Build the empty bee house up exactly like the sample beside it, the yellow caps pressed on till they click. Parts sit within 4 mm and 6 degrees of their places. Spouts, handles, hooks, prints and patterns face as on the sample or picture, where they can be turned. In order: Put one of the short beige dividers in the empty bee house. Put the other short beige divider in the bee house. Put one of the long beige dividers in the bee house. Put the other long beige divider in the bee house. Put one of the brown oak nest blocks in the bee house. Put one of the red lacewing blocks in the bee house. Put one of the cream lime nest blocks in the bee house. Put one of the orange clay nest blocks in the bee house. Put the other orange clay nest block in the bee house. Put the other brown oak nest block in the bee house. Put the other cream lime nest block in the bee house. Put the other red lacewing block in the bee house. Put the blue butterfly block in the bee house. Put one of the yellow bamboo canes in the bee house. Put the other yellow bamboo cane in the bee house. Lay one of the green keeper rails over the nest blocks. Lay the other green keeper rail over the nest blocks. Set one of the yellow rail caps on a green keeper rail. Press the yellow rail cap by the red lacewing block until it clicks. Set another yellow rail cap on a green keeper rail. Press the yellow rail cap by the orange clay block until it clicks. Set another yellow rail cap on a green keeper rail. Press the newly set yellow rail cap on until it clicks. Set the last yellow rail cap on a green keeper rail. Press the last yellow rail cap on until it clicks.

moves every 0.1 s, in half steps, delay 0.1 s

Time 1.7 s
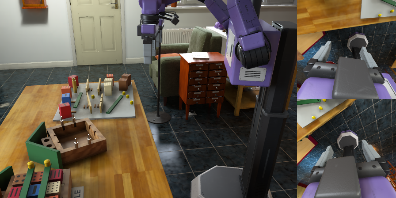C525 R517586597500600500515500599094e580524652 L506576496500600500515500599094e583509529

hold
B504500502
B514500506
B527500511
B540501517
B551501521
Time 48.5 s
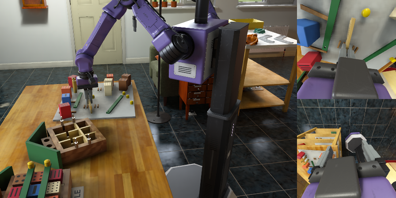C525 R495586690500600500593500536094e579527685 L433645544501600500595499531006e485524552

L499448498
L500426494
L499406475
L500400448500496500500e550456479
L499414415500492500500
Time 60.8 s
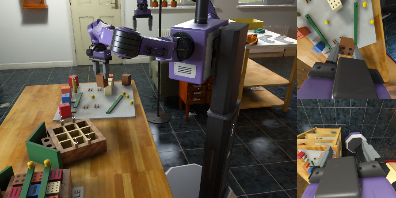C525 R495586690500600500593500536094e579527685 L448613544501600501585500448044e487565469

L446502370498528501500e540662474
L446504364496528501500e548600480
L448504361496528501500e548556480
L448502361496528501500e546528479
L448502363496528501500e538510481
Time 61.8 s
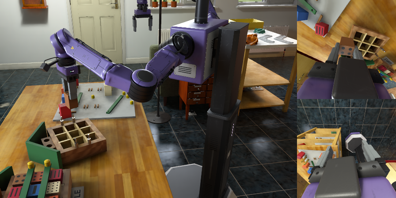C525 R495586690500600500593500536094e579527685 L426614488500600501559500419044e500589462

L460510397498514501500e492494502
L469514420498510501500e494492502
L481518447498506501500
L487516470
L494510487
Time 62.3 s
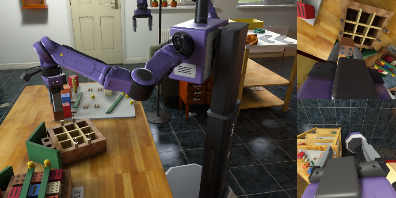C525 R495586690500600500593500536094e579527685 L420617472500600500553500415044e499588462

L496504495
hold
hold
hold
L502510499
L504524501500502500500
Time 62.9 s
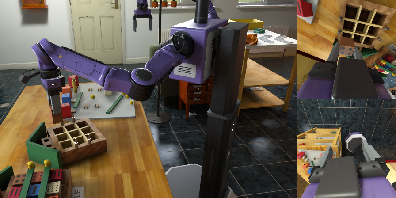C525 R495586690500600500593500536094e579527685 L419618471500600500553500415044e499588462

L504544501
L504554499
L502556499502500499500
L500548500
L501544502
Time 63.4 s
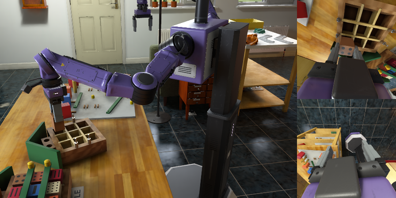C525 R495586690500600500593500536094e579527685 L420628471501600500552500415044e501592462

L500540500
L502540499
L502538499
L502534499e503518503
L500528500e503516503
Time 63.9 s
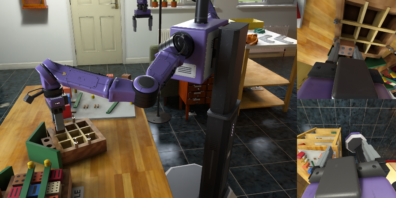C525 R495586690500600500593500536094e579527685 L420637471501600501553500415044e502595462

Le501512504
hold
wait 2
L501500502
hold
L500500500500500500510
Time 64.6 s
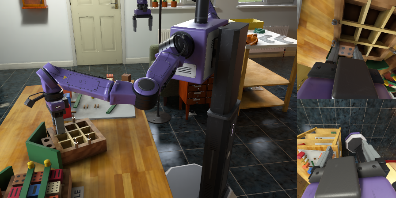C525 R495586690500600500593500536094e579527685 L420639471500600501553500415044e502597463

L500500500500500500508
hold
hold
L500494500
L500482500
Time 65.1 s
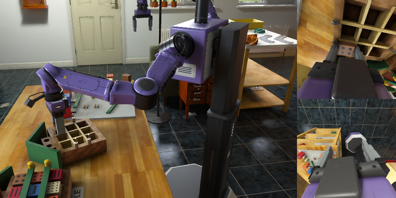C525 R495586690500600500593500536094e579527685 L420639471500600500553500415052e502597463

L498464507
L495446520500498500500
L487438548500492500500
L476442584500484500500
L467456611500476500500
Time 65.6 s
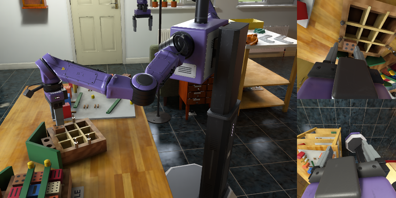C525 R495586690500600500593500536094e579527685 L418629478500600500556500417052e499590463

L464474627500470500500
L463486633500466500500
L462492636500462500500
L462496636500460500500
L460498636502458501500
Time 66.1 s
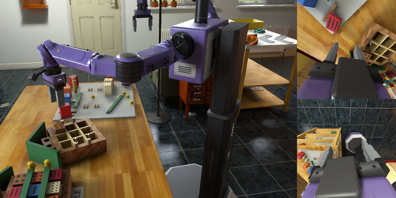C525 R495586690500600500593500536094e579527685 L410625505501600499575499433052e485570469

L460500636502456501500
L460500636502456501500
L460500636501458502500
L460500636501460502500
L460500636501464502500
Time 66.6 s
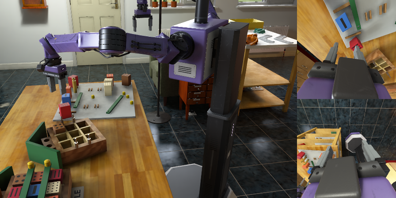C525 R495586690500600500593500536094e579527685 L401625534501600499591499460052e471554490

L461500632502468501500
L465502618502474501500
L470502600501480502500
L478500575501486502500
L484498552501490502500
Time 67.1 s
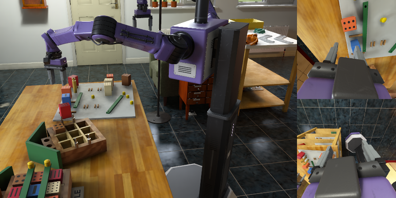C525 R495586690500600500593500536094e579527685 L394625558501600499597499477052e463552513

L490498530
L496500514
L499500504
hold
hold
B500500495
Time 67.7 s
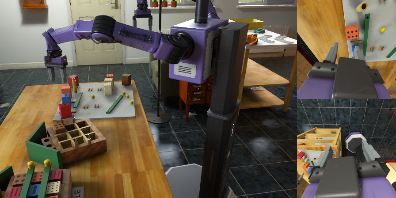C525 R495586690500600500593500536094e579527685 L393625562500600500598500480052e462552517

B500500482
R502500501 L501500502 B500500463
B500500448
L502498508 B500500440
R506500505 B500500440
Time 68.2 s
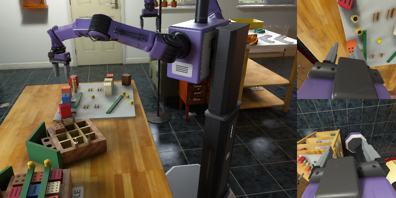C525 R512586701500600500597500523094e595527684 L394625587500600500594500466052e456552533

B500500447
B500500461
R497498497 B500500480
R495500497 L498502494
R493500496 L496502495
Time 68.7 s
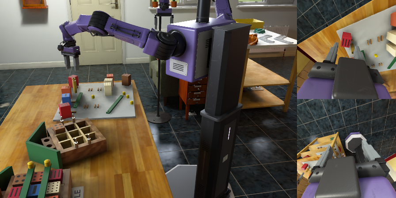C525 R529586708500600500599500511094e609527681 L398625610500600499589500455052e452552549

hold
hold
R502500501 L502498499
hold
hold
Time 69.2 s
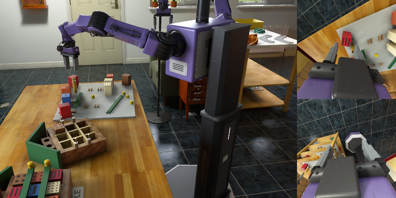C525 R528586707500600500599500511094e608527681 L397625609500600500589500455052e452552548

hold
hold
hold
hold
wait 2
L501510502
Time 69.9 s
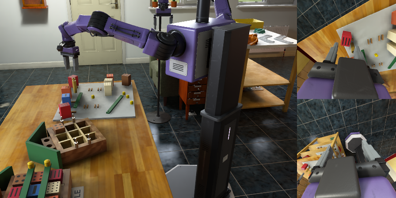C525 R528586707500600500599500511094e608527681 L397625609500600500589500455052e452552548

L499520502
L499540504
L499554502
L499558502
L500552500
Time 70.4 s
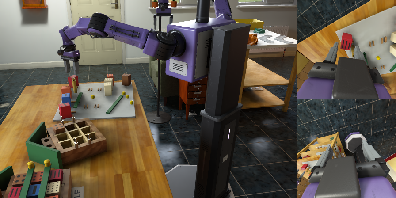C525 R528586707500600500599500511094e608527681 L397633609500600499589500455052e451555550

L500540500
L500528500
L500516500
hold
hold
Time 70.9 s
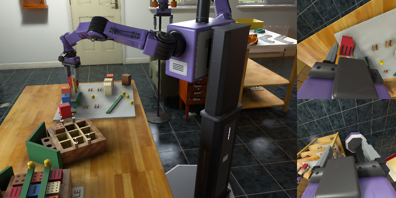C525 R528586707500600500599500511094e608527681 L397639609500600500589500455052e451558551

L500500500500500500480
hold
hold
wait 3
L500488500
L500474500
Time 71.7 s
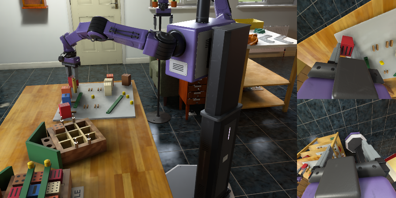C525 R528586707500600500599500511094e608527681 L397639609500600499589500455036e451558551

L500448500
L501424498
L505398488502496499500e506460471
L510388470500492500500
L517404437500486500500
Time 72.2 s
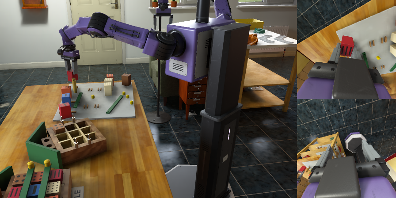C525 R528586707500600500599500511094e608527681 L397625608500600500590500456036e452551546

L526430403499480498500
L532462379499474498500
L535484369499468498500e522496360
L538496364499466498500e528516359
L539500366498464499500e532538360
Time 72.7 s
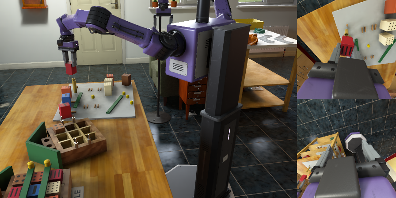C525 R528586707500600500599500511094e608527681 L403613587499600501596501472036e457546520

L540502366499462498500e536574358
L541502368499460498500e536630365
L542504371499462496500e536694388
L541504374498462499500e542712423
L536506373498464499500e553676447
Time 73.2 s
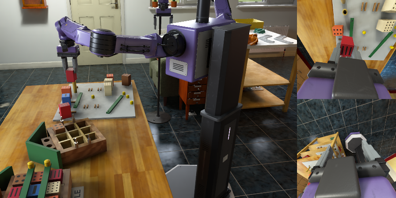C525 R528586707500600500599500511094e608527681 L411613559500600501600500500036e465576493

L534506363496464499500e570612447
L534502363496466499500e575560443
L534498372496470501500e575526443
L529498390496478501500e569508449
L524498410498484499500e557498459
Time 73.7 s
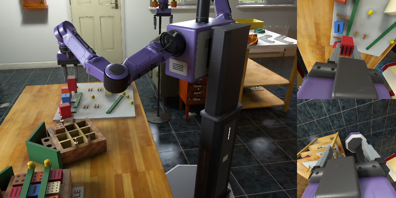C525 R528586707500600500599500511094e608527681 L418614532499600501597500523036e480592482

L517500437498490499500e540494472
L511500459e526494482
L506500477
L503500489500498500500
hold
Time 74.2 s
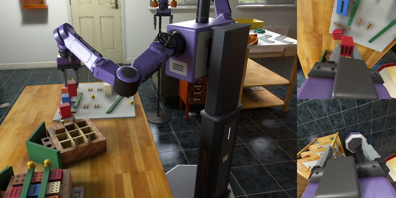C525 R528586707500600500599500511094e608527681 L421614521500600500596500529036e486591478

hold
hold
B500500501
B500500510
B500500527
R498500499 B500500546
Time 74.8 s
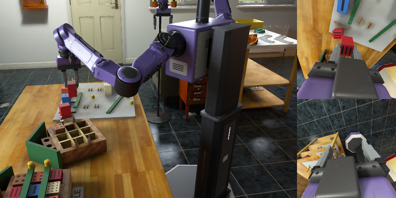C525 R526586707500600500599500513094e604527682 L422614518500600500595500531036e489591475

L499502496 B500500558
R496498495 L500502494 B500500562
B500500558
B500500546
L501496504 B500500529
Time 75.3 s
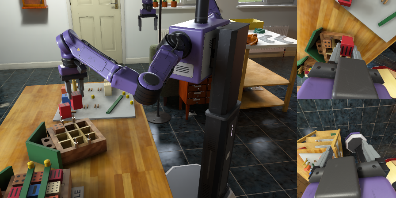C525 R498586692500600500594500533094e580527685 L436614487500600501587500550036e511592459

hold
R504502505 L498498507
hold
hold
hold
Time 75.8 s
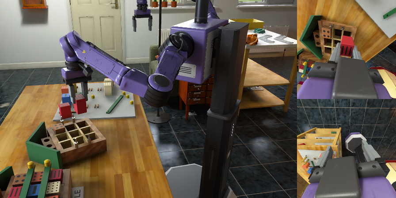C525 R495586690500600500593500536094e579527686 L439614483500600500585500553036e512591458

hold
hold
hold
hold
hold
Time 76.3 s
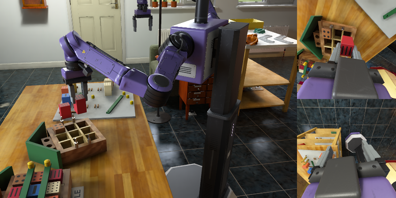C525 R495586690500600500593500536094e579527686 L439614483500600500585500553036e512591458

hold
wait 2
L500510500
L502522501e508506500
L502542501e513512501
L502556499
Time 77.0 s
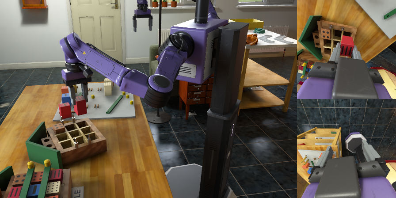C525 R495586690500600500593500536094e579527686 L439617483500600500585500553036e513592458

L502562499
L502560499
L500550500
L500544500
L500538500
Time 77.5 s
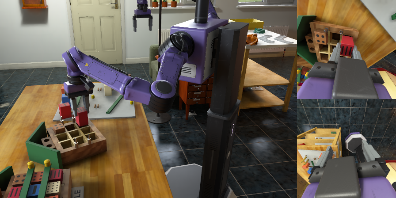C525 R495586690500600500593500536094e579527686 L439629483500600500585500553036e516598459

L500538500
L500536500e507526509
L500536500e505526509
L502532499e505522509
L502524499e504516507
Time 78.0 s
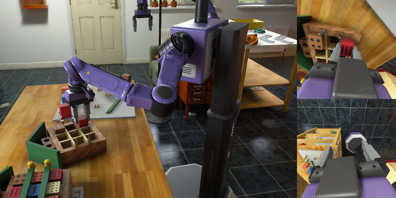C525 R495586690500600500593500536094e579527686 L439637483500600500585500553036e517603461

L500514500
hold
hold
hold
L500502500500500500510
L500502500500500500507
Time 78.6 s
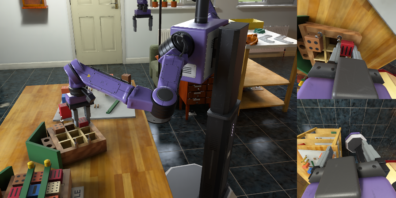C525 R495586690500600500593500536094e579527686 L439639483500600500585500553037e518604461

hold
hold
L500496500
L500488500
L501476502
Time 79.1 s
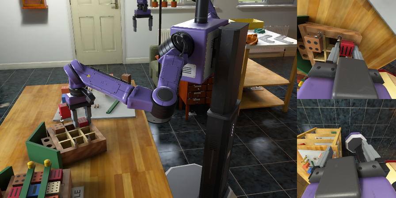C525 R495586690500600500593500536094e579527686 L439639483500600500585500553043e518604461

L503458510
L503442526500502500500
L507440560500504500500
L512448592500508500500e465458493
L515466618500510500500e454462501
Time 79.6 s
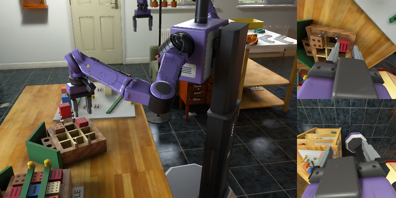C525 R495586690500600500593500536094e579527686 L440628491499600500586501551043e514596459

L516478629500514500508
L517488632501516498500
L517494632501516498500
L517498632502516499500
L516500635502518499500
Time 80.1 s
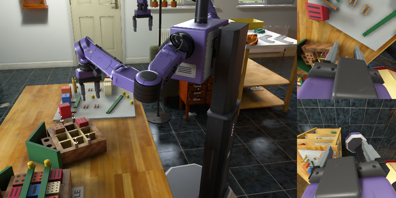C525 R495586690500600500593500536094e579527686 L443625519500600499591500542051e501586461

L516500635502518499500
L518500634502520499500
L518500634502518501500
L518500634502518501500
L516500635502518501500
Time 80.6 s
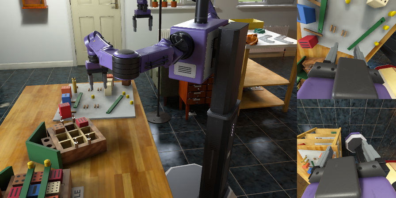C525 R495586690500600500593500536094e579527686 L447625547500600499596500529051e482568472

L515502633502516499500
L514504629502514499500
L512506621502512499500
L511510603502510501500
L509512583502508501500
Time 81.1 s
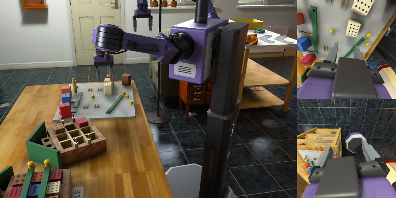C525 R495586690500600500593500536094e579527686 L450626573501600499598500519051e469553494

L505516555
L501516533e486504531
hold
hold
hold
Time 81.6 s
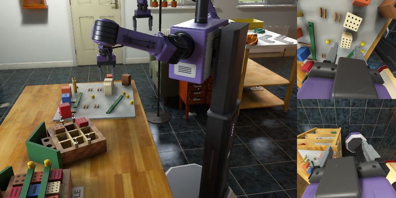C525 R495586690500600500593500536094e579527686 L451629581500600499598500517051e466552501

L500500500
hold
hold
L500512500
L498524501
L498540501500502500500
